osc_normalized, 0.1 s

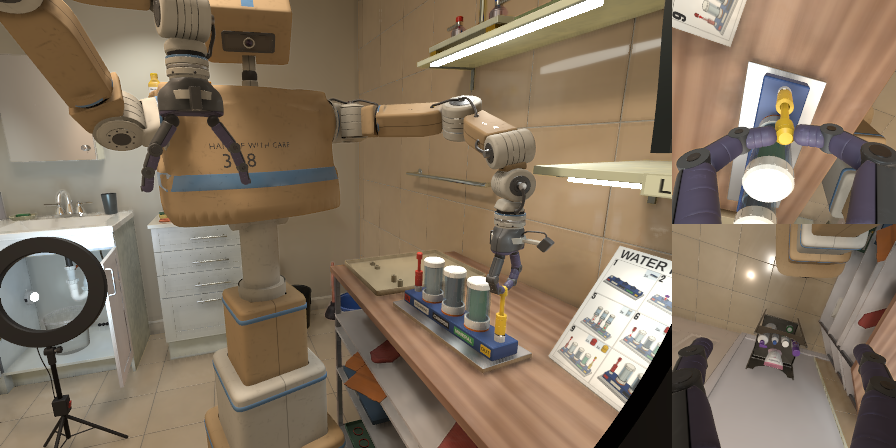R 293 -187 1235, 0 0 -100, 0 100 0, 126, tips 0 -74 146, 0 74 147. L 454 387 962, 0 0 -100, 14 -99 0, 12, tips 0 15 129, 0 -13 130. Base. Camera 896 -298 1286, -84 50 -22, 52 85 -2

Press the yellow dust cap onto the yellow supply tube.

[0.000, 0.000, 0.000, 0.000, 0.000, 0.000, -1.00, 0.000, 0.000, 0.000, 0.000, 0.000, 0.000, -0.001, 0.000, -0.010, 0.000, 0.000, 0.000, 1.00, 0.000, 0.000, 0.000, 0.000, 0.000, 0.000, 0.000, 0.000, 0.000]
